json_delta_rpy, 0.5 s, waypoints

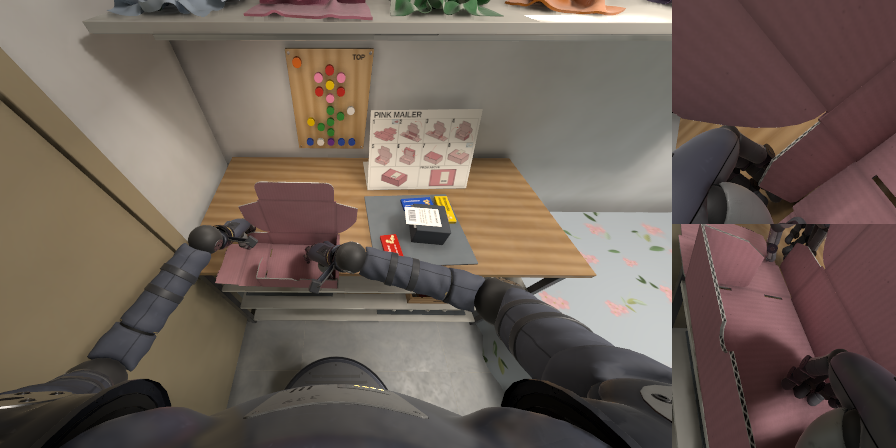R 442 52 797, 1 1 -100, 69 72 2, 82, tips 15 -2 125, 21 96 125, 4 96 124, -12 96 122, -28 97 106. L 540 293 805, 7 0 -100, -99 9 -7, 21, tips 15 -29 124, 21 -65 125, 4 -64 125, -12 -65 122, -27 -67 110. Base. Head 0 53. Camera 123 0 1450, 61 0 -79, 0 -100 0

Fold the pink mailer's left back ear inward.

{"right": {"position": {"x": -0.6, "y": -1.4, "z": -5.3}, "rotation": {"roll": -0.1, "pitch": 0.1, "yaw": -0.1}, "grip": 0.83, "thumb": {"thumb_x": 0.8, "thumb_y": 3.9, "thumb_z": 0.3}, "index": {"index_x": 0.1, "index_y": 0.3, "index_z": 0.4}, "middle": {"middle_x": 0.0, "middle_y": -0.3, "middle_z": 0.3}, "ring": {"ring_x": 0.1, "ring_y": -0.3, "ring_z": -0.1}, "little": {"little_x": -0.2, "little_y": 0.2, "little_z": -0.1}}, "left": {"position": {"x": -45.0, "y": -11.8, "z": 7.7}, "rotation": {"roll": -0.6, "pitch": -6.5, "yaw": -3.8}, "thumb": {"thumb_x": 0.1, "thumb_y": 0.2, "thumb_z": 0.0}, "index": {"index_x": 0.0, "index_y": 0.2, "index_z": 0.0}, "middle": {"middle_x": 0.0, "middle_y": -0.2, "middle_z": 0.1}, "ring": {"ring_x": 0.0, "ring_y": 0.1, "ring_z": 0.0}, "little": {"little_x": 0.1, "little_y": 0.2, "little_z": 0.0}}, "base": {"forward": -0.1, "left": 0.0, "turn_left": 0.0}}
